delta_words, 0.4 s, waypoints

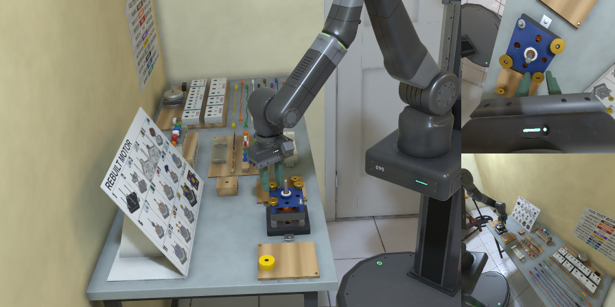R 43 724 1160, 0 100 0, -85 0 -53, 32. Base. Camera 826, -4 47 88, 100 9 0

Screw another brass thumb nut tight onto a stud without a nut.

R right 0 ccw 51 close 22 B500500500
